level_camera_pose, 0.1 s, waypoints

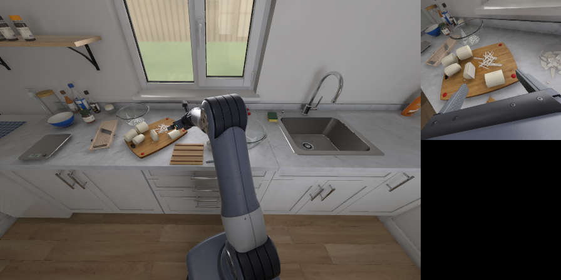R -191 503 694, -57 59 57, 70 0 71, 110. Base. Camera 1560, 0 67 74, 100 0 0
R452626423443559557570500571110 B500500500

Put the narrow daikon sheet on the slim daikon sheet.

done
